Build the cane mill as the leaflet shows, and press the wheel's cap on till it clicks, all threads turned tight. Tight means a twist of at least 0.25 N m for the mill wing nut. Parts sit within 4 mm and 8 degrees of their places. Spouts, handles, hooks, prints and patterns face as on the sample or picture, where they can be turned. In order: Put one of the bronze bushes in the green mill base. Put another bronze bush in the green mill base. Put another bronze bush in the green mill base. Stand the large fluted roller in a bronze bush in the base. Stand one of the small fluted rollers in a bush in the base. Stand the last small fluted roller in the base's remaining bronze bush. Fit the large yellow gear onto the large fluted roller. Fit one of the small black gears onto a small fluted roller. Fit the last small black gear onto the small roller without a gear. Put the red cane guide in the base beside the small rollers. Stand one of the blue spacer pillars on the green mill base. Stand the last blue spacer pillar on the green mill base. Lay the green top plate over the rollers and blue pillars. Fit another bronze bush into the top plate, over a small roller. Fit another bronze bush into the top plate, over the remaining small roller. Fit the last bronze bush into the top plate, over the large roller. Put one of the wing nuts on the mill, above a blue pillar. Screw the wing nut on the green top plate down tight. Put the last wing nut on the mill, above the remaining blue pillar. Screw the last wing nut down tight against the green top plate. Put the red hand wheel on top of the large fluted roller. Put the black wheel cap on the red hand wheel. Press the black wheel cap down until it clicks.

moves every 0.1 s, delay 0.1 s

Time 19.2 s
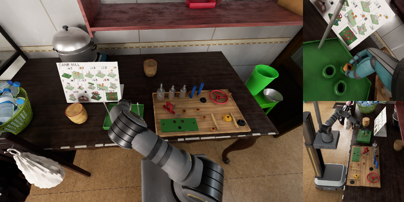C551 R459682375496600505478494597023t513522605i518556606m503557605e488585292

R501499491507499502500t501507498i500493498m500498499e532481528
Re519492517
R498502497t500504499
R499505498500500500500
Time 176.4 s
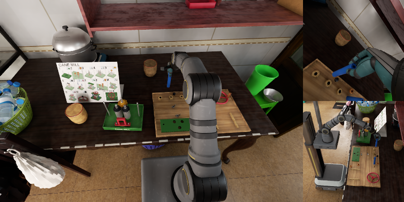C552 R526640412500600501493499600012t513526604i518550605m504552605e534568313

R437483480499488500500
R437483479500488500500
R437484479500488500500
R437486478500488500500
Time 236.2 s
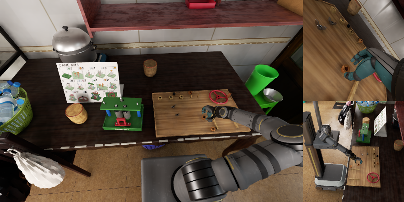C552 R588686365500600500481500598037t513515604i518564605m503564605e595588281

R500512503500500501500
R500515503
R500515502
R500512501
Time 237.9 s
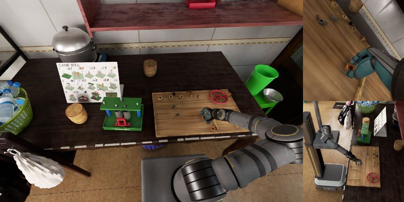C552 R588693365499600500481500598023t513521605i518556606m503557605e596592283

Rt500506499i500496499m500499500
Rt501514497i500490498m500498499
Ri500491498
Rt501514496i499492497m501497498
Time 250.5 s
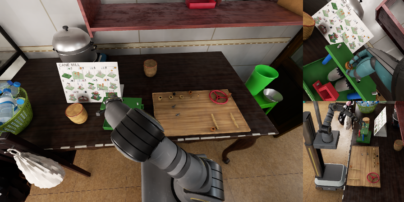C551 R452653362494599513478486597023t512522604i518557605m504557605e498563279

R516485504499505501500
R528480507499509502500e521483503
R545480512498514503500e525482504
R556484517498517504500
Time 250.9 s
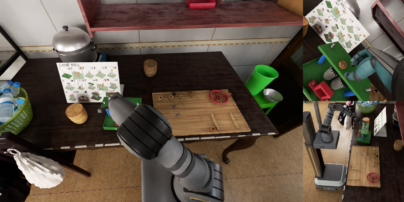C551 R460648364492599513486486598037t512515604i518564605m504564605e503558280

R564491522497520505500
R567496526498521505500
R568500528498522505500
R567502529498521505500
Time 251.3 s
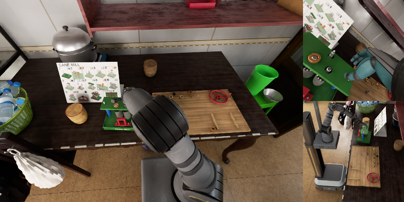C552 R474647370490599512508489599037t512514604i518564605m504564605e503557281

R566505530498521505500
R566508531499520505500
R565512531500520505500
R564515531500519505500
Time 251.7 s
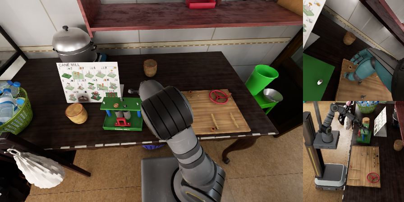C552 R495649380487598513532492595037t512514604i518564605m504564605e507557287

R563518531500519505500
R563520531500519504500
R562522531501518504500
R560524531501518504500
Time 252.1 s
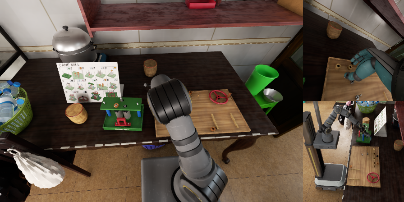C552 R516655390485598516552494585037t512514604i518564605m504564605e510561297

R559526531501517504500
R559528531501517504500
R559530530502516504500
R559530530502516504500
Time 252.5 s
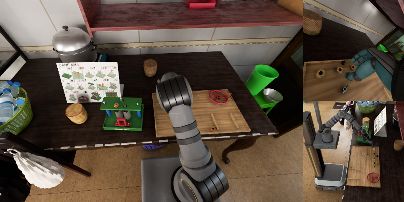C552 R536664401484597520568496573037t512514604i518564605m504564605e515569309

R558530530503517504500
R558529530502517504500
R558529530503517504500
R558528530503516504500e540545523
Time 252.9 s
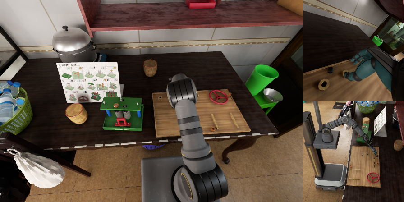C552 R555674411484595525581498559037t512514604i518564605m504564605e524581320

R552528527503514503500e538547519
R544527523502512502500
R530522516502509501500
R517516509
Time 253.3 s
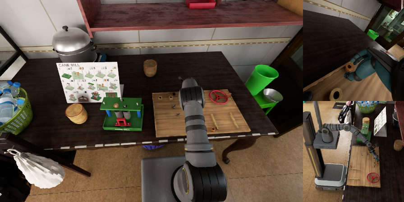C552 R572684420485594530589500545037t512514604i518564605m504564605e537597327

R508509504
hold
hold
hold
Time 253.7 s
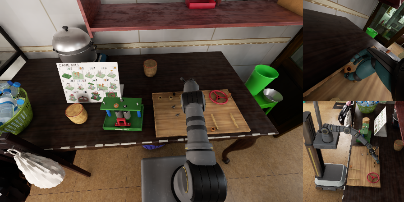C552 R575687421486594531591500542037t512514604i518564605m504564605e540604328

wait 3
R499499500
hold
R499499499
hold
hold
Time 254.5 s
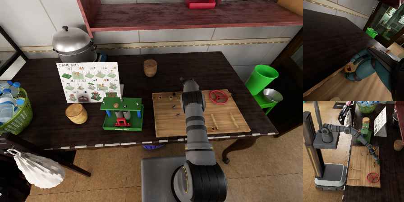C552 R574687421486594531591500542037t512514604i518564605m504564605e540604328

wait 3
R500500500
hold
hold
R502502501
R504506502
R505511503
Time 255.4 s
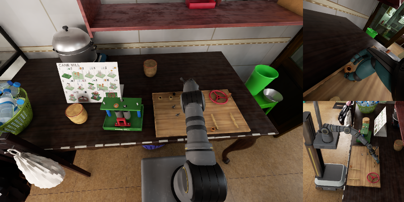C552 R574687421486594531591500542037t512514604i518564605m504564605e540604328

R505515503
R504515502
R502513501
hold
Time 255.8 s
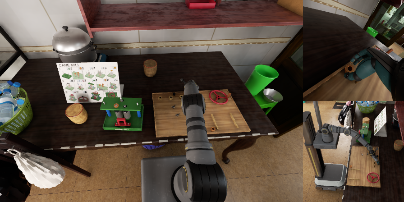C552 R576691422486594531591500542037t512514604i518564605m504564605e542609329

hold
R500500500
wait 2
Rt501506500i500495500m500495500
hold
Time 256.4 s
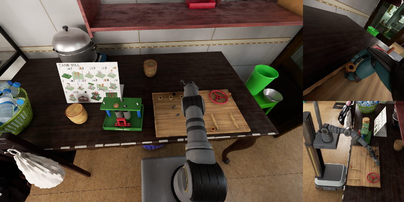C552 R576693422486594531591500542037t512514604i518564605m504564605e542611329

Ri500495500m500495500
Rt500504500i500495500m500495500
Rt500504500i500495500m500495500
Ri500495500m500495500
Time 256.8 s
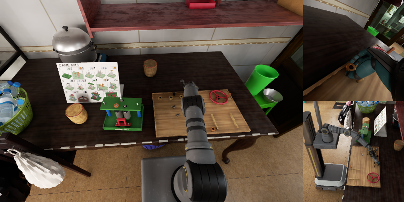C552 R576693422486594531591500542026t513520604i518558605m504558605e542611329

Rt500501500i500499500m500499500
Rt500508498i499496499m500498499
Rt501516495i499491497m500496497
Rt502521493i499488496m500493497
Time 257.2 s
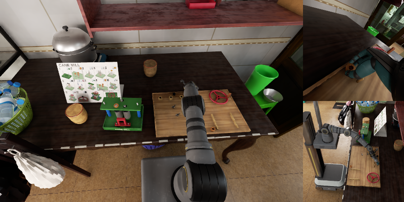C552 R576693422486594531591500542021t513522604i518556605m504556605e542611329

hold
Ri500487496m500492498
Rt501518494
hold
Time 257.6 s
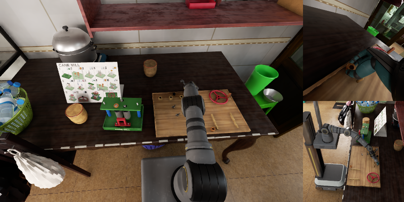C552 R576693422486594531591500542019t513523604i518555605m503556605e542611329

hold
R500497500
R499493499
R494486497500499501500
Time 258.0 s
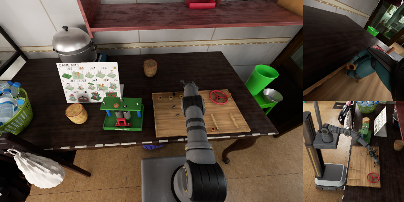C552 R576693422486594531591500542019t513523604i519554605m503556606e542610329

R487480494500497501500
R473475488500494500500
R461471482500491500500
R451469477500489500500
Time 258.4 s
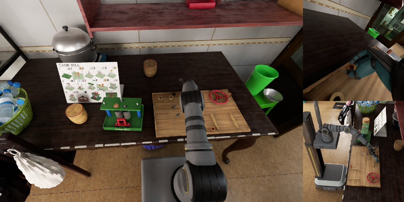C552 R570687420484594531589500546019t513523604i519554605m503556606e538603328

R447469474499489500500
R444470473499488500500
R444470473499488500500
R444470473500487500500
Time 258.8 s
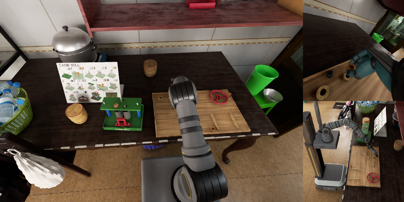C552 R553677412480594528582500557019t513523604i519554605m503556606e526586323

R444470473500487500500m501491496
R443471473500487500500
R444471473499488500500
R443472473499487500500
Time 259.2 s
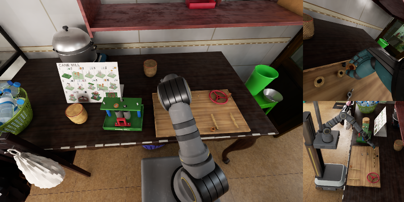C552 R531665402476594525571499570019t513523604i519554605m504556605e514572311

R443474473499487500500
R442475473500486500500
R442476472500486501500
R442477472500486501500
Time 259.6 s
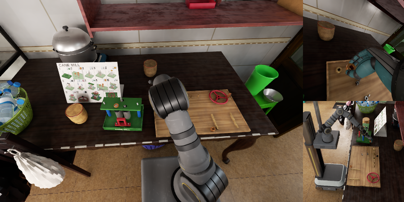C552 R514658394473594521561499579019t513523604i519554605m504556605e510565303

R442479472499486500500
R441481471499485500500e499486474
R441483471500484500500e500488476
R441486470500484500500e500490479
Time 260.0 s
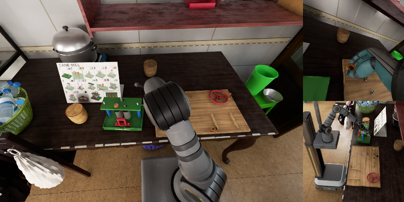C552 R492650383470594516545500589019t513523604i519554605m504556605e508559291

R440489469500484500500
R440493468500484500500
R442497468500485501500
R449503470500486501500
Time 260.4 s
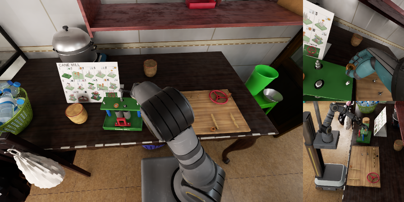C552 R472647372467594510528499596019t513523604i519554605m504556605e506557284

R458507474499489501500
R473510482499492500500
R485509490
R494506496500498500500
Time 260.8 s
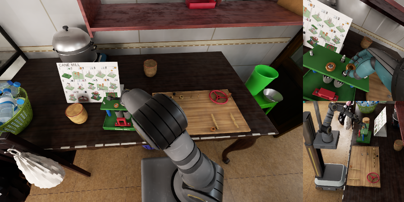C551 R465648366466594506518500598019t513523604i519554605m504556605e508556283

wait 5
R502499501
hold
R502500501
R502500501
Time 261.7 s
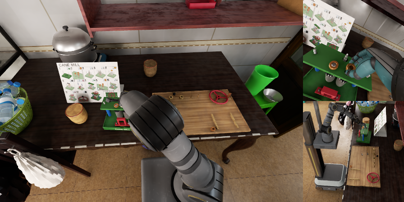C551 R464649365466594506517500599019t513523604i519554605m504556605e507557282

hold
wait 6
R500501500500500498500
R500502501500500496500
R499504501501500495500
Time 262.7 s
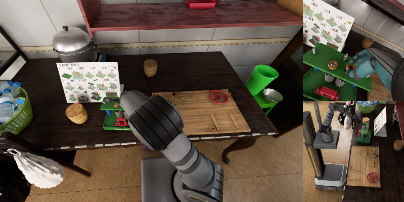C551 R464650365467594506517500599019t513523604i519554605m504556605e506557282

R499505501501500496500
R500506500
R500505500
R501504500
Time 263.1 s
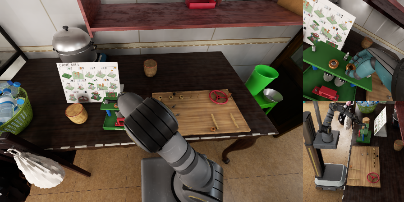C551 R464652366471596507517498599019t513523604i519554605m504556605e504559282

R501503500
hold
Rt502519494i498489496m500492497
hold
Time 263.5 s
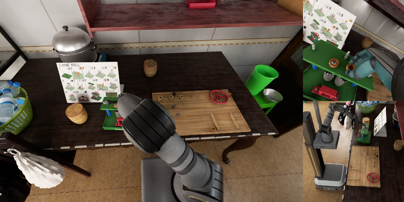C551 R464653365471596507517498599019t513523604i519554605m504556605e503559282

hold
hold
R502500501
R502501501
R502502501
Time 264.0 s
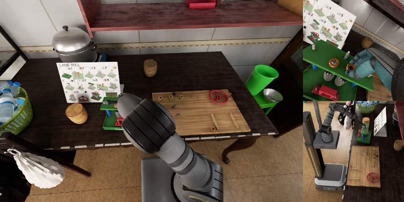C551 R464653365471596507517498599019t513523604i517554605m503555605e503559282

R501503501
R501504500
R501504500
R501504500
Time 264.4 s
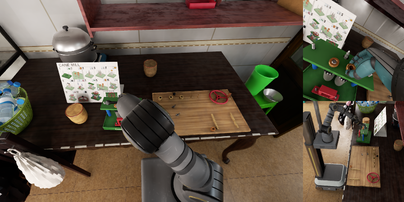C551 R464654366471596507517498599019t513523604i517554605m503555605e502560282

R501504500
hold
hold
hold
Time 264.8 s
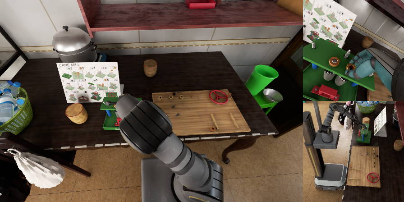C552 R460656365471596507518498598019t514523604i517554605m503555605e496562282

Rt500510497i500494498m500496499
R501501501t499500500i500500501m500499500
R501500501t500499500i500501500m500501500
R501499500t500499500i500502500m500502500
R501496500t500499500m500503500
R501492500t500498500i500503500m500503500
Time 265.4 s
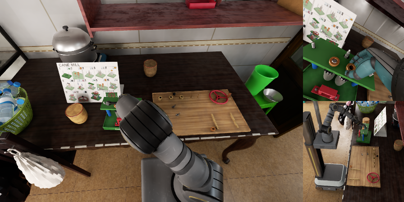C551 R464655366471596507517498599024t514520604i518557605m503557605e502560282

R501490500t500496500i500504500m500504500
R501489501t500497500i500503500m500502500
R501492501i500502500m500502500
Rt499499500i500501500
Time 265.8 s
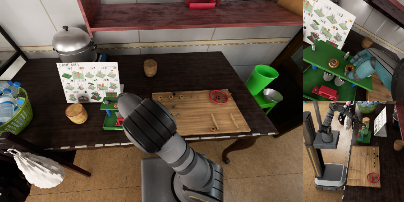C551 R464651366471596507517498599030t514517604i518560605m503561605e504559282

Rt499500500i500501500
R501499500
Ri500501500
hold
R500500498501500496500t500505500i500495500m500495500
R499500495502501490500i500495500
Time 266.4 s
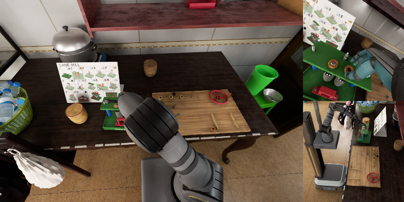C551 R464651366471596507517498599031t513517604i518561605m503561605e504558282

R497500492504501484500
R497500491506502480500t500504500i500497500m500497500
R497500491506502481500t500509498i500494498m501497499
R498501494504501486500t500501500i500498500m500498500
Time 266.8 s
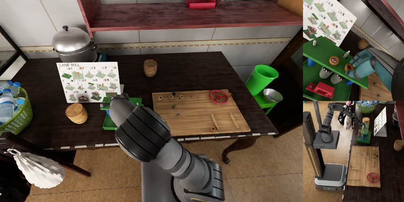C551 R464651363489599512517490598021t513523604i518556605m503556605e500560278

R499502497502501492500t500505499i500496499m500498499
R500503499t501513496i499491498m500495499
R501505500t500502500i500499500m500499500
R501506500t500495501i500504501m500501501
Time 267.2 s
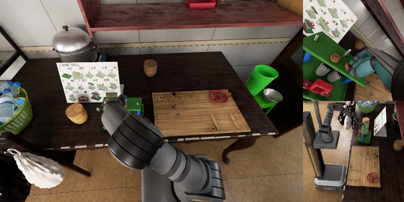C551 R464652362499599514517486597004t513533602i517548603m503552604e496563276

R501508500m500503501
R501511500m500504502
R501514501i500504501m500504502
R501517501
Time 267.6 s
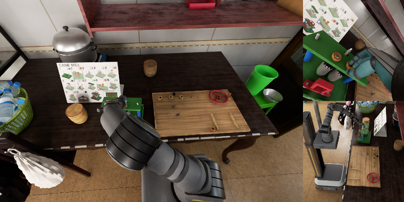C552 R459655362499599515518486597014t513524604i517551604m503552604e490566275

R501517502i501506502m500506503
R501514501
R501511501i501507502m500507503
R501506501m500507504
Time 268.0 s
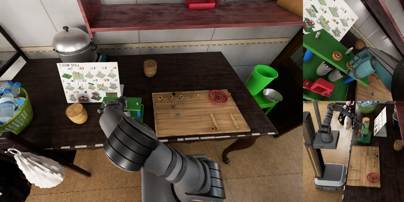C552 R459658362498599516517485597015t513524604i518552604m504552603e490568276

R501501501i500508503m500508504
R501497501m500508504
R501495502i500507502m500508504
Ri500502500
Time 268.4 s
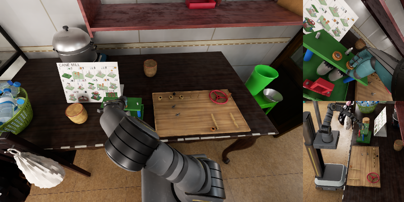C551 R463654362499599515517485597021t513524604i518559607m504556606e495565276

Ri500497499
Ri500495499m500496499
Rm500495498
hold
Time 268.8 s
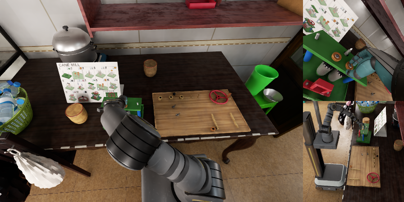C551 R464654362499599514517486597021t513524604i518556606m504559607e496564276

Rt500497500i500502499m500501498
R502496501t500491500i500508499m500508499
R503492503500499500500i500509500
R507486512500497500500
